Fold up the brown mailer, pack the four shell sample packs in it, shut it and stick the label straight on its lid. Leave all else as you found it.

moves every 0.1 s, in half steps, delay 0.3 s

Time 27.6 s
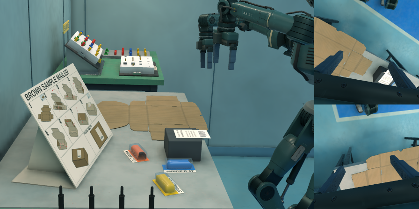C516 R560600751505598479513478403110e616550810 L564575654499600500535500406110e616532602

R507520434490496494500e464530483
R508514430493494496500e458524476
R509510427495492497500e455518473
R514510428498490499500e452510467
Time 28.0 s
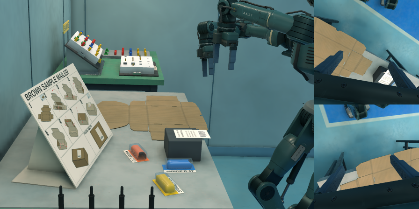C516 R562606739510595469510469406110e611560808 L564575654499600500535500406110e616532601

R513506432502488499500e452502467
R513502439504488499500e454498467
R514500443504490501500e455488464
R514500451507490504500e457478462
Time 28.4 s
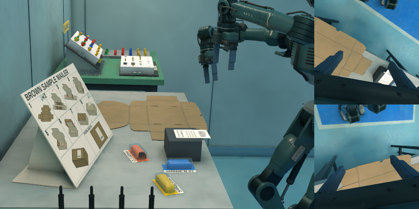C516 R564609723514593467515465408110e601564802 L564575654499600500535500406110e616532602

R511498458510490506500e459472461
R508498467512490507500e464468464
R505498474512492507500e468466467
R505496480513494509500e473464468 Le500498500
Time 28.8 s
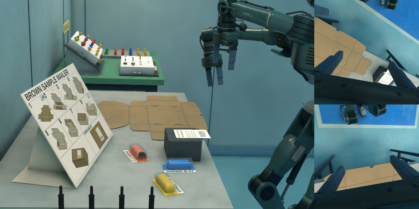C516 R567609711516595472523469408110e591562793 L564575654499600500535500406110e616532602

R503496487515494508500e477460469
R500498492515496508500e483458476
R497496497513498509500e487460476
R496496501511498510500e492464479
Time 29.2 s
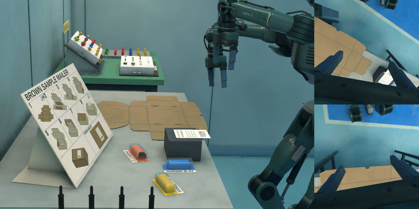C516 R568609705512598483530480407110e584555786 L564575654500600500535500406110e616532602

R495496503510498508500
R495496503510498508500e493476483
R495496503508500506500e496472485
R497498503505500505500
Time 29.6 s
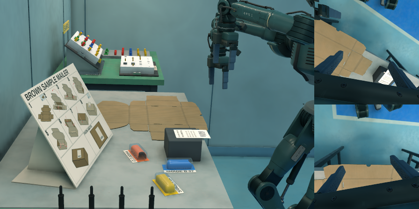C516 R568608704505600493534491406110e581546781 L564575654499600500535500406110e616532602

R497500503505500503500
hold
Re501490498
hold
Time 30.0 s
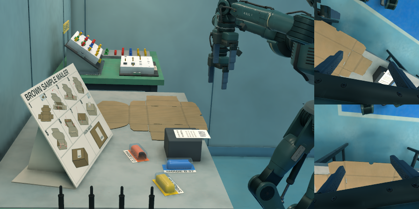C516 R567607704501600499534499406110e580541778 L564575654499600500535500406110e616532602

R500498500
hold
B502499498
B509495489
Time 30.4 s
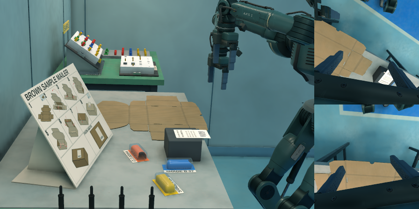C516 R567607704500600500534500406110e580540777 L564575654499600500535500406110e616532602

B521487475
B534479461
B543473450
B547471444
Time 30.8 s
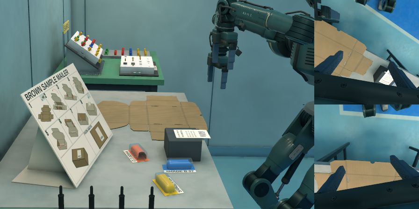C516 R566607706500600500533500406110e580540779 L562575655499600500534500406110e614532603

B548470442
B545472446
B537477456
B527484468
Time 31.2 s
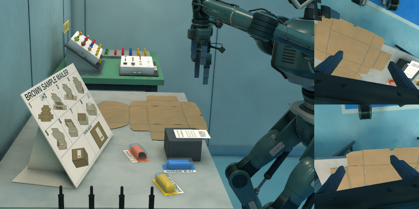C516 R549607726500600500520500402110e574540796 L538575676499600500520500402110e583532617

B514492483
hold
hold
hold
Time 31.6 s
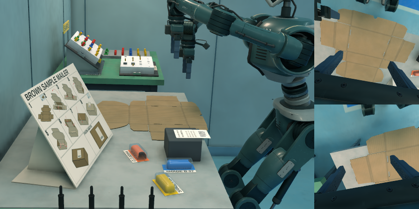C516 R536607748500600500506500400110e570540814 L518575700500600500506500400110e555532635

hold
hold
hold
R503500497500500500486 L499504498500502500497
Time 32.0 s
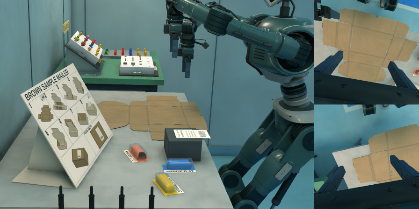C516 R536607749500600500505500400110e570540815 L518575701499600500506500400110e553532636

R511506478499500504500 L489532489500514500500
R522512459498500509474 L477562477499528498496
R526514450497500511500 L471576470499536498500
R528514449497500511478 L471576470499536498497
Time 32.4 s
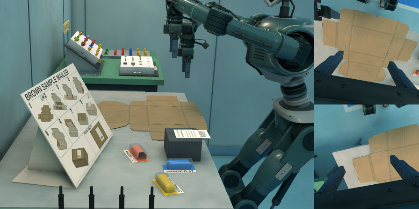C516 R536607749500600500505500400108e570540815 L518575701499600500505500400107e553532636

R528514451497500511500 L474574472499536498500
R528514451497500511481 L473574470499536498497e498534484
R526514452497500511500 L471574470500534500500
R528514449497500511481e468492457 L471576470500534500496
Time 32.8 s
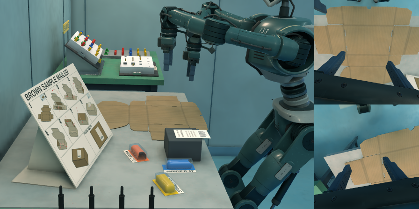C516 R541610739492600498505499400073e566540810 L512590695501600499481500402100e551542632

R528514449497500511500e467492453 L474576472499536498500
R528514451497500511481e467496447 L474576472499536498500
R528514451497500511500 L474578474500532500500
R526512452497500511481 L477580477500528500500
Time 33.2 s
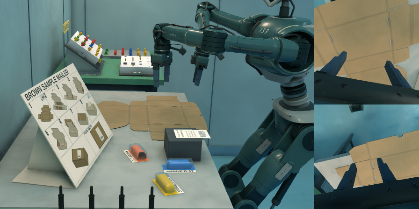C516 R547613728484599497505497400046e560539802 L506607689502600499456499410093e550550630

R526512450497500511500 L485586483500520500500
R526514452498500509482 L492586494500510500497
R525520454498500509500 L498556499
R522532459496500509500
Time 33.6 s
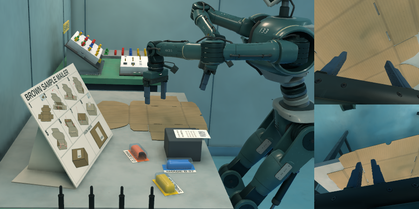C516 R553616717475597495505496400018e552539790 L501624683503600498435500424093e550559630

R514558476496500507500e482538449 L500500500
R508576490497498505500e487552466
R503554497e492538486
R502518499498500501500e498512499
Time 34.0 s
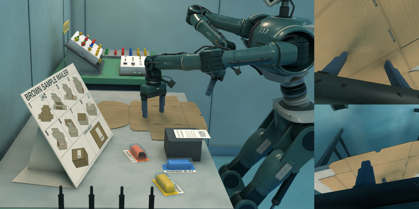C516 R559621707468595493505495400000e546543774 L500636682503600497432500427090e550566632

hold
hold
hold
L500504500
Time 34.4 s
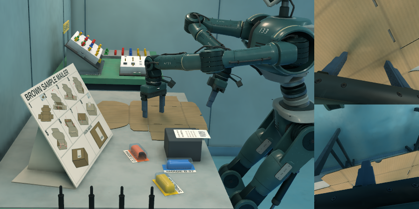C516 R560632705466594491506493400000e544550770 L500636682503600497432500427090e550566631

L500508500
L500512500
L500512500
L500512500
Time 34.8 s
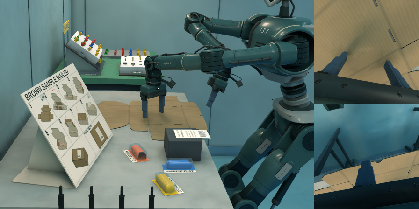C516 R560632706466594491506493400000e544550770 L500636682503600497432500427090e550566631

L500512500
L500512500
L500500500
hold
